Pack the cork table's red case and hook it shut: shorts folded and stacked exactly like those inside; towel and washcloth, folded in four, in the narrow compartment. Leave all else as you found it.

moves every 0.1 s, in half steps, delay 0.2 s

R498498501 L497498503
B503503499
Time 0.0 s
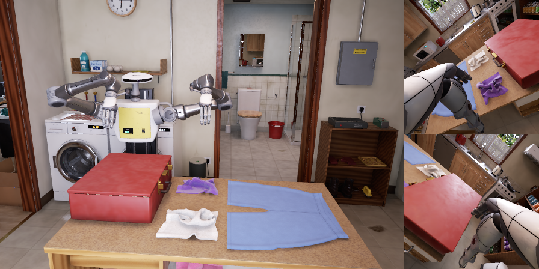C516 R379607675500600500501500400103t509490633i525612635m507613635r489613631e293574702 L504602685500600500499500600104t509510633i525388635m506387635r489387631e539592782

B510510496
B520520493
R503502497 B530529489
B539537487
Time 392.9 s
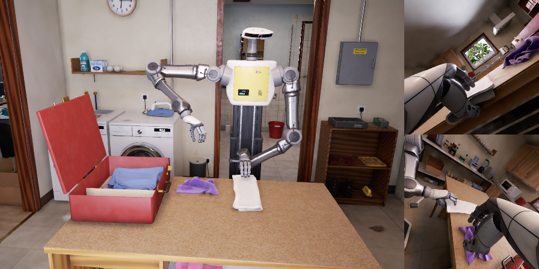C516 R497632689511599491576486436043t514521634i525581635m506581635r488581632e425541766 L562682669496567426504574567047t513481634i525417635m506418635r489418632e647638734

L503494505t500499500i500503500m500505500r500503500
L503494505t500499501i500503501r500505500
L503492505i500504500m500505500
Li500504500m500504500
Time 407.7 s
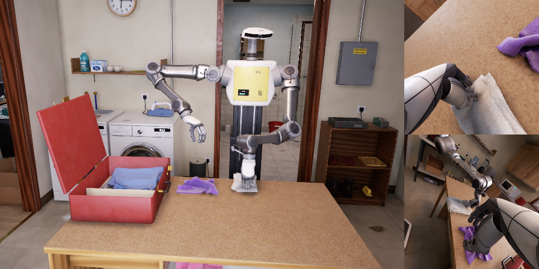C516 R497632689511599491576486436043t514521634i525581635m506581635r488581632e425541766 L559677635505591542508458590000t518454633i526438636m505440635r489445632e629619693

L502496501t498509501m501496500
Lt499508502m501497501
Lt499507501i500498500m501497500r500497500
Lt500503500i500497500m500498500
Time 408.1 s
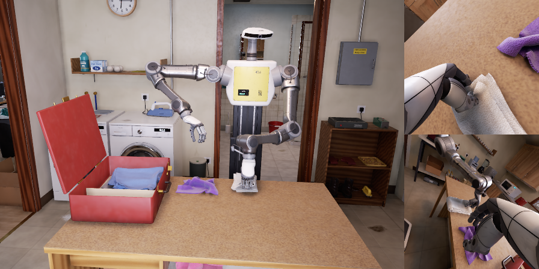C516 R497632689511599491576486436043t514521634i525581635m506581635r488581632e425541766 L559677635505591542508458590011t516464634i525436635m507436635r489436632e629619693

Lt500500499
hold
L502498501t500501500i500498500m500497500r500497500
Li500498500
L502496501t499504500i500496500m500496500r500496500
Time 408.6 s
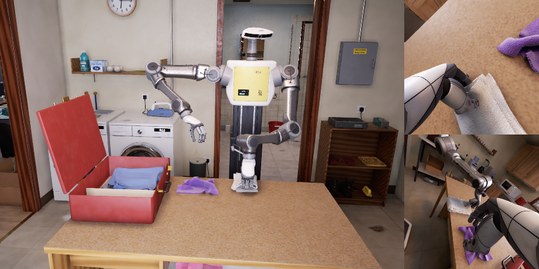C516 R497632689511599491576486436043t514521634i525581635m506581635r488581632e425541766 L559677635505591542508458590015t516465634i525434635m507434635r489434632e629619693

Lr500497500
L502496501
Lm500499500
Lt500503500i500497500m500497500r500497500
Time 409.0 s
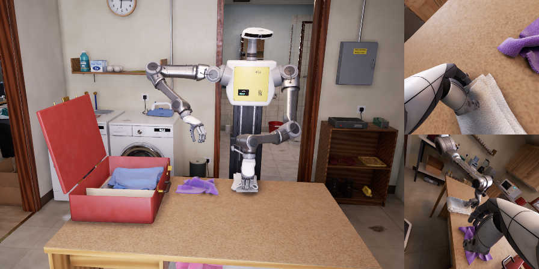C516 R497632689511599491576486436043t514521634i525581635m506581635r488581632e425541766 L559677634505591542508458590024t515470634i525429635m507429635r489429632e629619692

hold
hold
hold
L501496496t500501500i500499500m500499500r500499500
L501496490
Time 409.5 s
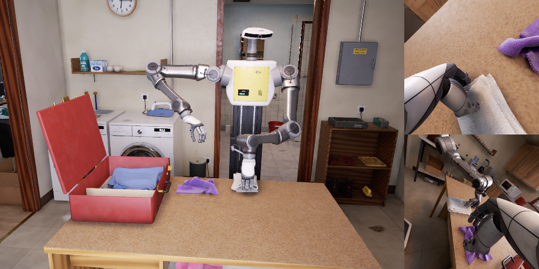C516 R497632689511599491576486436043t514521634i525581635m506581635r488581632e425541766 L559677634505591542508458590029t515472634i525427635m507427635r489426632e629618692

L500494485t500501500i500498500m500498500r500499500
L500494484t500501500
L500494484t500502500r500499500
L500496484
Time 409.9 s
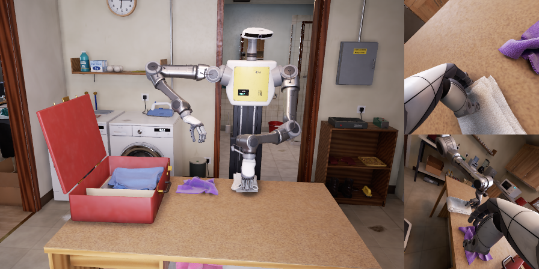C516 R497632689511599491576486436043t514521634i525581635m506581635r488581632e425541766 L559676632505591542508458590031t515473634i525425635m507425635r489425632e628617691

L500496485t500502500i500499500m500499500r500498500
L500494484
L501486488496500501500t499503500i500497500m500497500r500497500
L503472497491500502500
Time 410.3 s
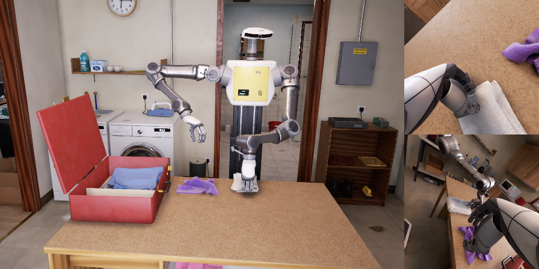C516 R497632689511599491576486436043t514521634i525581635m506581635r488581632e425541766 L558676629505591542508458590034t514475634i525424635m507424635r489424632e626615689

L503464505485500502500t499503500i500497500m500497500r500497500
L504460507483500502500t500503500i500497500m500497500r500497500e524504503
L504460507483500502500t500503500i500497500m500497500
L505460505485500502500t499504500i500496500m500496500r500497499
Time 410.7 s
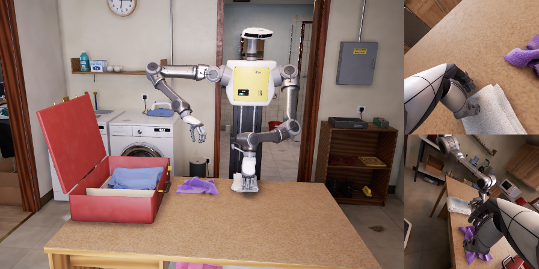C516 R497632689511599491576486436043t514521634i525581635m506581635r488581632e425541766 L558671627504593537509463593040t514478634i525421635m507421635r489420632e628616689

L505464512487500503500
L506470524489500501500t500503500i500497500m500497500r500497500
L507476535490500499500r500497500
L508480538490500499500t500502500i500497500m500498500r500497500
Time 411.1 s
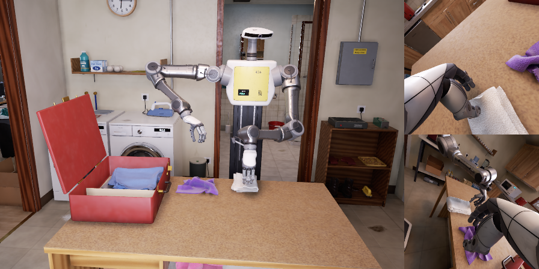C516 R497632689511599491576486436043t514521634i525581635m506581635r488581632e425541766 L559663628502597525509475596049t513482634i525416635m507416635r488416631e634618691

L506480537491500502500t500503500m500498500r500497500
L506480537491500502500i500497500m500497500
L506478537491500502500t500503500r500498500e519506507
L506480537492500500500i500498500m500498500r500498500e528498495
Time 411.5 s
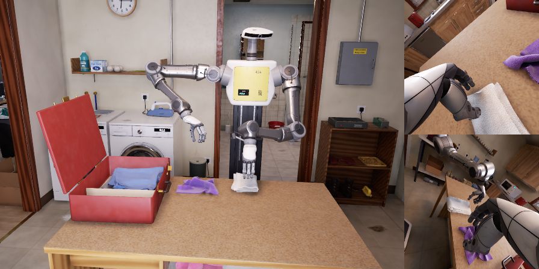C516 R497632689511599491576486436043t514521634i525581635m506581635r488581632e425541766 L560659635502598518509482598055t513485634i525413635m507414635r488413631e638621696

L509480536492500500500t500503500i500498500m500498500r500497500e527494493
L508480538492500500500i500498500m499497500e520500501
L506484531494500500500e510504507
Lm500499500
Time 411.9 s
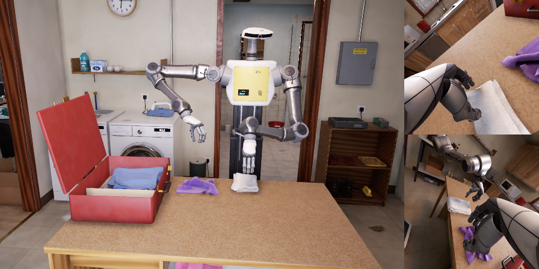C516 R497632689511599491576486436043t514521634i525581635m506581635r488581632e425541766 L561655642502599511509489599061t512488634i525411635m507411635r488410631e644622696

hold
L502498501
hold
L503500511493500502500t500501500i500499500r500499500
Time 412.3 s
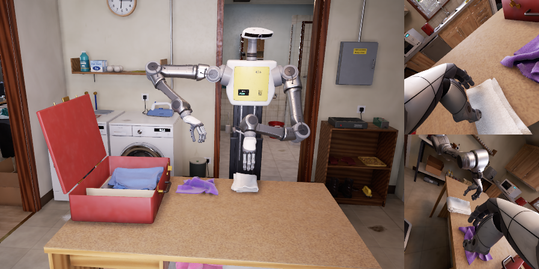C516 R497632689511599491576486436043t514521634i525581635m506581635r488581632e425541766 L561654645502600509509491599063t512489634i525410635m507409635r488409631e644622697

L506506531485502502500
L508510546477502502500t500501500i500498500m500499500r500499500
L509512550474500503500t500501500
L508514552474500505500t500501500m500498500r500499500
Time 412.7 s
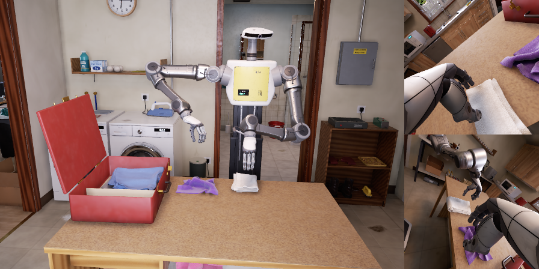C516 R497632689511599491576486436043t514521634i525581635m506581635r488581632e425541766 L562654648501600502510498600064t512489634i525409635m507409635r488408631e647625701

L507514550474500503500t500501500m500499500
L507514550474500503500t500501500i500499500m500499500r500498500e524516534
L507514550474500503500t500501500
L509516548474502503500t500502500i500499500m500499500
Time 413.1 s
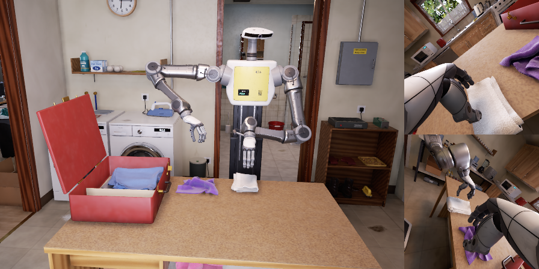C516 R497632689511599491576486436043t514521634i525581635m506581635r488581632e425541766 L563657656499599485509515598066t512490634i525408635m507408635r488408631e651628708

L508516546474502503500
L507520541474500503500t500501500
L506526537476500504500
L505530533476500504500e509506521
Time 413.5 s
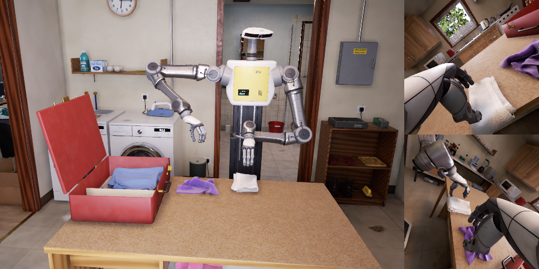C516 R497632689511599491576486436043t514521634i525581635m506581635r488581632e425541766 L564660666496593465509535593069t512492634i525407635m507407635r488406631e656632717

L504532530477500502500e506506516
L505532528477500502500e500506516
L505534526476500504500
L505534526476500504500
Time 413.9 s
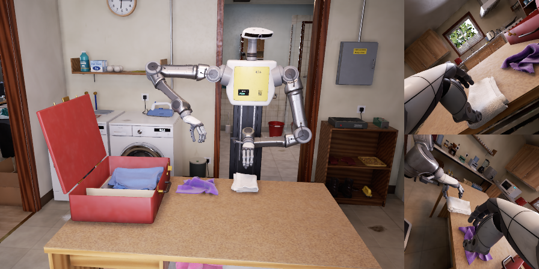C516 R497632689511599491576486436043t514521634i525581635m506581635r488581632e425541766 L565666672495586449509551585069t512492634i525407635m507407635r488406631e657633721

L504532522476500504500
L502530515479500502500
L503528505485500502500
L502528499489500501500
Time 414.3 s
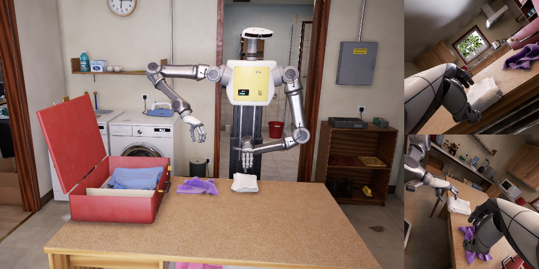C516 R497632689511599491576486436043t514521634i525581635m506581635r488581632e425541766 L565672676493576435507566575069t512492634i525407635m507407635r488406631e656635725

L502526492492500500500
L501522490492500500500
L499520487491500502500
L500516485493500502500
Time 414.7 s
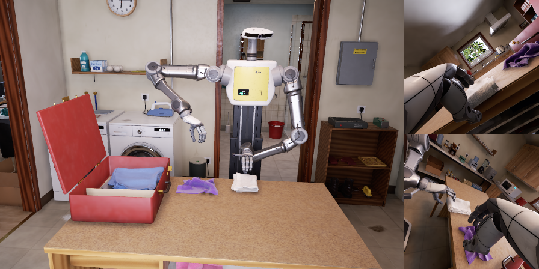C516 R497632689511599491576486436043t514521634i525581635m506581635r488581632e425541766 L565678675493570429507572570069t512492634i525407635m507407635r488406631e653635725

L500510485
L500504484t500499500e494496484
L499500481
L500498479i500501500m500501500r500501500
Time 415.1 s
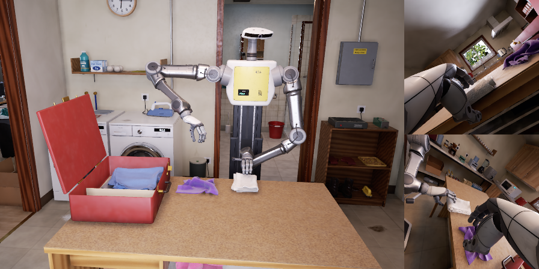C516 R497632689511599491576486436043t514521634i525581635m506581635r488581632e425541766 L565681671492567426506574567069t512492634i525407635m507407635r488406631e651635724

L499500481
L499500487
L502498494
hold
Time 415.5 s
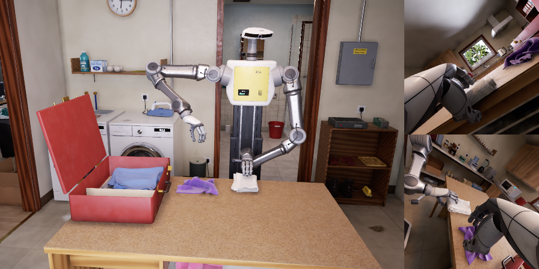C516 R497632689511599491576486436043t514521634i525581635m506581635r488581632e425541766 L564681668492567426506574567067t512491634i525407635m507407635r488407631e651635722

hold
hold
L501500502498500499500t501497500i500503500m500503500r500503500
L503500505t500492500i500505500m500502500r500506500
L502502507t500499500i500502500r500501500
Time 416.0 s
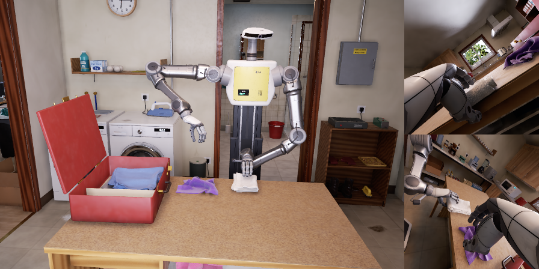C516 R497632689511599491576486436043t514521634i525581635m506581635r488581632e425541766 L564681667492567426506574567067t512491634i525408635m507408635r488407631e651635722

L504502507t500498500i500503500m500503500r500502500
Lt501496500i500505500m500505500r500505500
L503500505t501496500m500505500r500505500
L503502505t501496500i500505500m500505500r500505500
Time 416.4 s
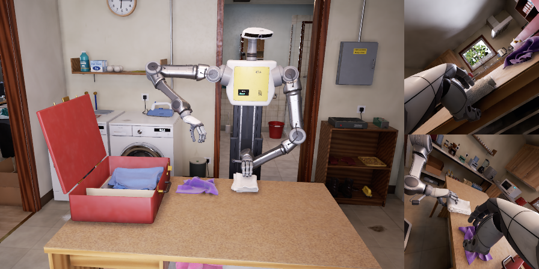C516 R497632689511599491576486436043t514521634i525581635m506581635r488581632e425541766 L564682668492567426506575566059t512487634i525412635m507411635r488411631e651635722

L502500507t501496500i500505500m500505500r500505500
L503496505m500505500
L503492505t501496500i500503500m500505500r500504500
L503490503t501496500i500502500m500503500
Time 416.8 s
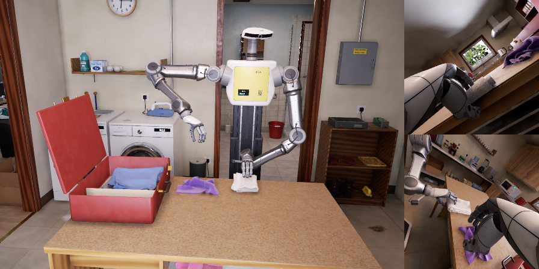C516 R497632689511599491576486436043t514521634i525581635m506581635r488581632e425541766 L564682668492567426506575566048t513482634i525418635m507417635r488417631e651635723

L503490503t500494499i500504499r500505500
L501490502t500501500i500501500m500501500r500501500
L501490502t500499501i500502501m500503500r500502500
L501488502t500494499i500502500m500502499r500503500
